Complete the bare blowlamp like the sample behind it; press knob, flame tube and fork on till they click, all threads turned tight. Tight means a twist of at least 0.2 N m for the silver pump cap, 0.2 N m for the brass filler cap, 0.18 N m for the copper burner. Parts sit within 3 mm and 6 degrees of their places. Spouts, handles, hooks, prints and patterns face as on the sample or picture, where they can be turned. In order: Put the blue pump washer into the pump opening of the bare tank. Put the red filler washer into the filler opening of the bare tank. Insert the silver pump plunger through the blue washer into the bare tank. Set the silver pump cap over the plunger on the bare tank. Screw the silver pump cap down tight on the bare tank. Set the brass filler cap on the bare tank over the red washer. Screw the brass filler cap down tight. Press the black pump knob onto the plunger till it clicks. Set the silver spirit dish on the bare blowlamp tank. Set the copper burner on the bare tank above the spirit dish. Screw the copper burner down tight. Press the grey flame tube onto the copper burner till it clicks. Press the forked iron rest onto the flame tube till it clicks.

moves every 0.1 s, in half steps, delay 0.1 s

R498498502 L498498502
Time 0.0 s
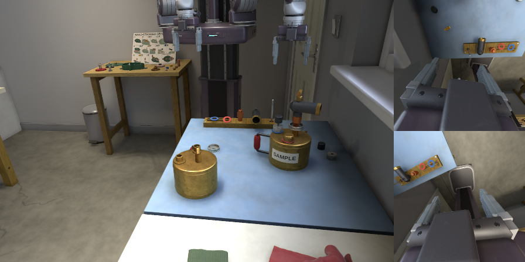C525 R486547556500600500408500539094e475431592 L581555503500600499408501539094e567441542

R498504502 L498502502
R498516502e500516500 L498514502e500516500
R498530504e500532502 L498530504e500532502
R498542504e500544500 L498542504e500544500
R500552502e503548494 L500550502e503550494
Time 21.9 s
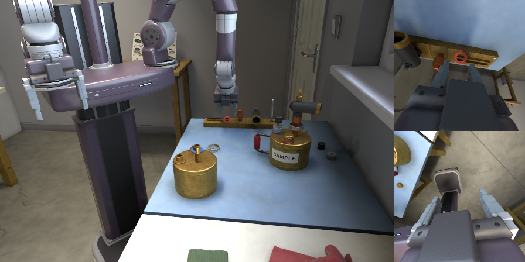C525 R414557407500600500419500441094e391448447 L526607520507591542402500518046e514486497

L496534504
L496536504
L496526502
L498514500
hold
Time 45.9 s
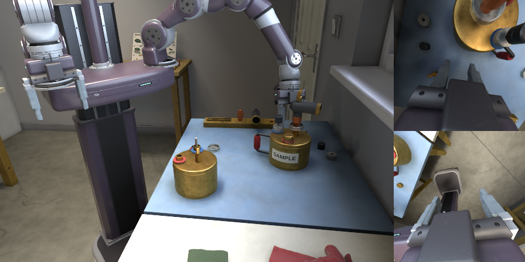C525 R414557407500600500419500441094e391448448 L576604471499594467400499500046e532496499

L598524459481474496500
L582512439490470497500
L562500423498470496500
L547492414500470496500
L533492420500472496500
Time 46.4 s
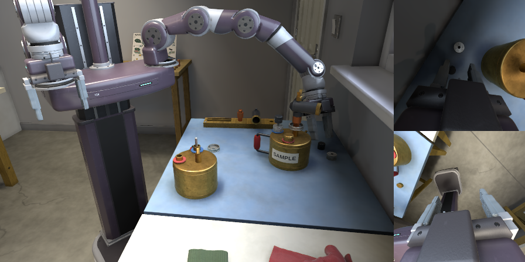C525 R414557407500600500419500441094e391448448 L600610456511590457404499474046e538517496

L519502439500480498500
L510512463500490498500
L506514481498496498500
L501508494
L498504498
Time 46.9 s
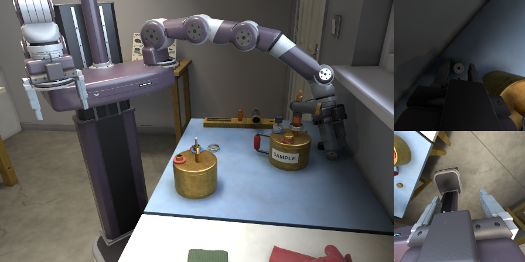C525 R414557407500600500419500441094e391448448 L605611444517589458407500462046e537526488

hold
hold
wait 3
L496496500
L496496498
L496496498
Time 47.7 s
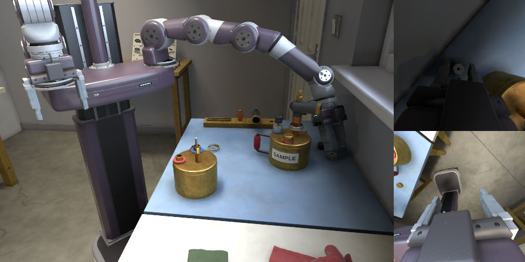C525 R414557407500600500419500441094e391448448 L605612444517589458407500462046e537527488

hold
hold
hold
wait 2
L496514502
L494530505
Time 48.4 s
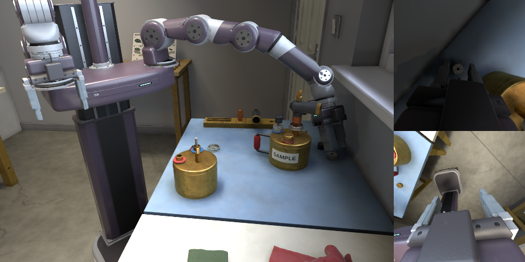C525 R414557407500600500419500441094e391448448 L605612444517589458407500462046e537527488

L494534505
L496524502
L496512500
L498502500
hold
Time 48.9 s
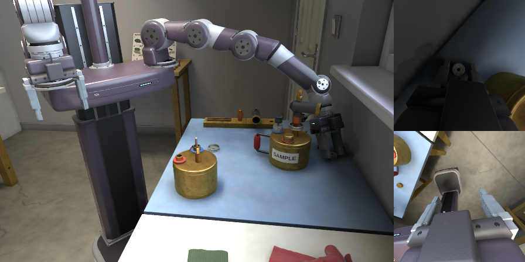C525 R414557407500600500419500441094e391448448 L604619444517589458407500462046e537534488

L498496500500500500460
L498496500500500500460
L496498500500500500466
hold
hold
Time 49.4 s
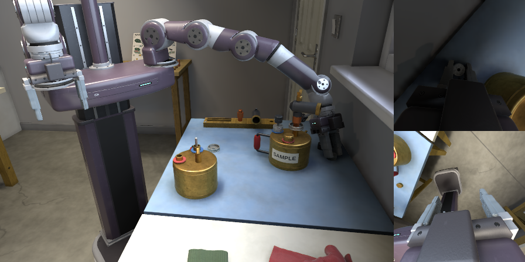C525 R414557407500600500419500441094e391448448 L604619444517589458407500462028e537534488

hold
L496482504
L496466515500496500500
L492454541500476500500
L486452570500454500500
L480454589502436502500
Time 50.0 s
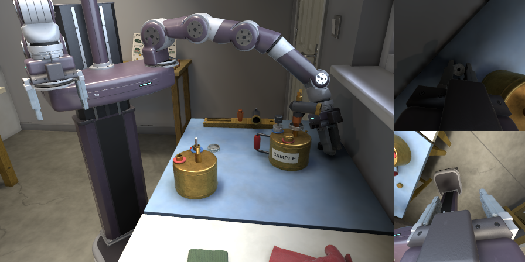C525 R414558407500600500419500441094e391448448 L604614448521589459411500455029e537523490

L474460591502422502500
L461464581502418502500
L445466568502424502500
L429466548502448500500
L415468534502474500500
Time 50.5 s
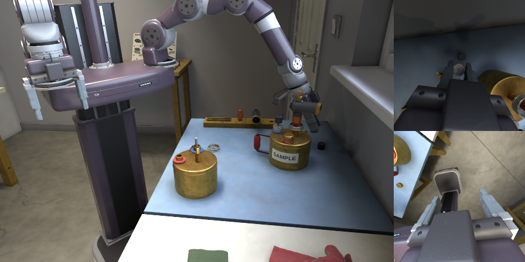C525 R414557407500600500419500441094e391448448 L596604470541589481458500409029e531497493

L405470519
L400472505500502502500
L401474493500510502500
L402474483500514502500
L403476475500516502500
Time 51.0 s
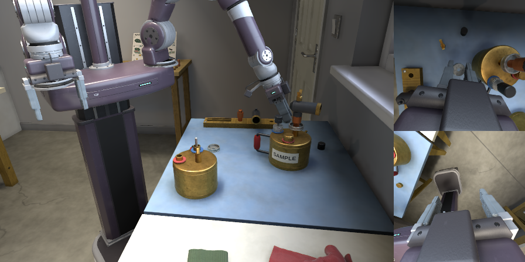C525 R413557407500600500419500441094e391448448 L572596473543589485466501406029e511487496

L404476466498518500500
L407478460498522500500
L406476454500524502500
L405476446500528502500
L411480441500530502500
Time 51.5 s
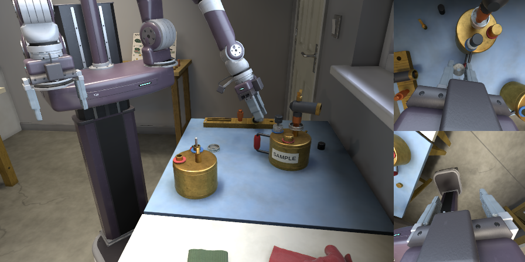C525 R413557407500600500419500441094e391448448 L547589464540589478450501413029e490480497

L434486453498524502500
L458490466498518502500
L471492475500514502500
L474492479500512500500
L474492479500510500500
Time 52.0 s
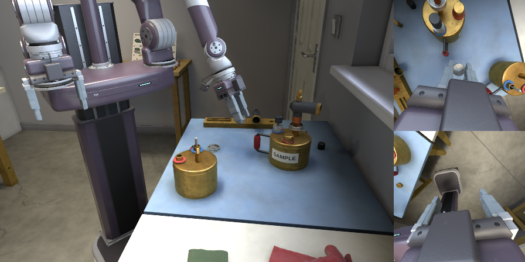C525 R413557407500600500419500441094e391448448 L531586453534589471434501425029e482477496

L472494479500510500500
L460492468498516500500
L438486449498526500500
L418484435498534500500e474490487
Re502498496 L411482427498538502500
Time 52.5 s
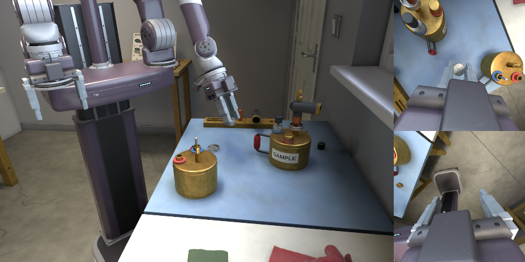C525 R413557407500600500419500441094e391448448 L520584445530589466424501435029e478474493

L414482429498536502500
L420484434500532502500
L434490445500528502500
L451498459498520502500e486506485
L469504475498512500500e489514495
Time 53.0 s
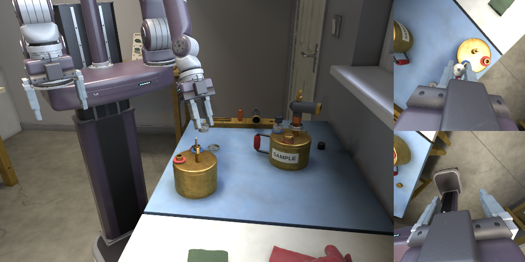C525 R413558407500600500419500441094e391448447 L499581427518590460408501460029e473471485

L485508490498506500500e496512496
Re502496496 L496506498e498510502
Le498506504
Le500498500
Le502498498
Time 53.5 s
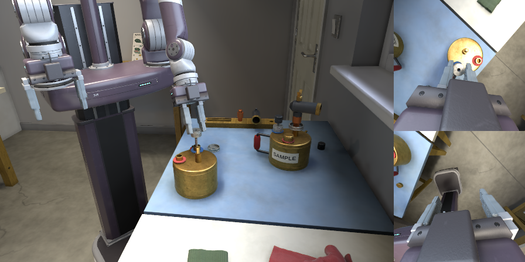C525 R413557407500600500419500441094e391448447 L495583424516589458406500466029e472473485

Le502498498
Le500500500
Le500498498
Le500500500
Le500498498
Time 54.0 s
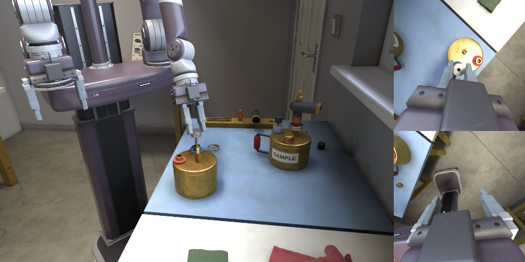C525 R413558407500600500419500441094e391448448 L495583424516589458406500465029e472473485

Le500498498
Le500500498
Le500498498
Le500498498
Le500498498
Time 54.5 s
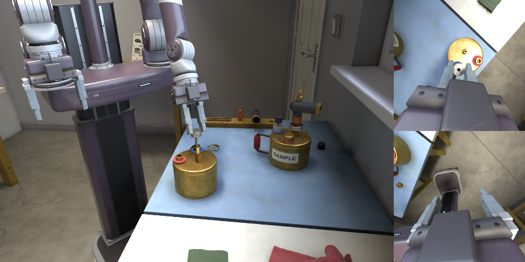C525 R413558407500600500419500441094e391448448 L495583424516589458406500465029e472473485

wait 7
L502498502
hold
L500500502
hold
hold
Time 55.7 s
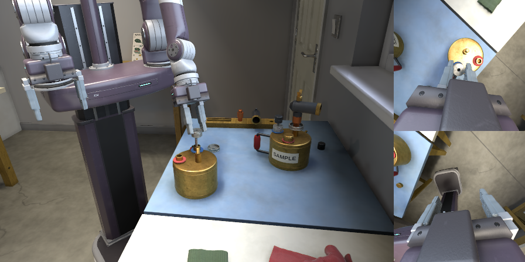C525 R413558407500600500419500441094e391448448 L495583424516589458406500465029e472474485

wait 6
L498500502
L498504502
L498508502
L498510504
L500510504
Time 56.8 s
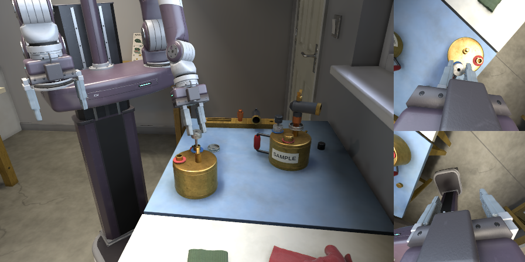C525 R413558407500600500419500441094e391448448 L495584424516589458406500466029e472475485

L500510502
L500508500
L498510502
L498510502
L500510502
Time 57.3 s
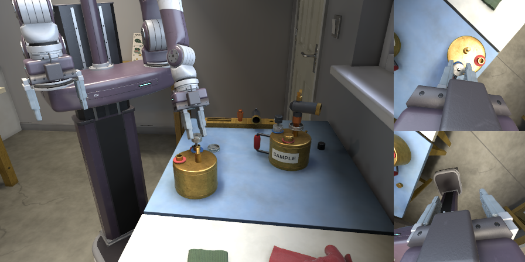C525 R413558407500600500419500441094e391448448 L495587424516589458406500466029e472478485

L500508502
L500510502
L500510500
L498510502
L498508502
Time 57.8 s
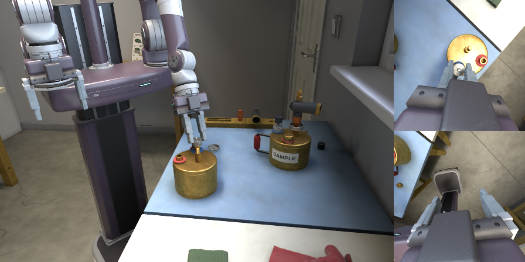C525 R413558407500600500419500441094e391448448 L495590424516589458406500466029e472481485

L500510502
L500510500
hold
hold
L500500502500500500515
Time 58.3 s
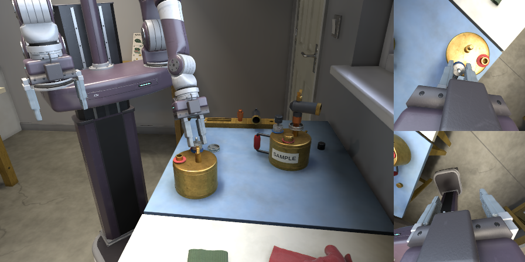C525 R413558407500600500419500441094e391448448 L495593424516589458406500466029e472484485

hold
hold
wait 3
L500498500
hold
hold
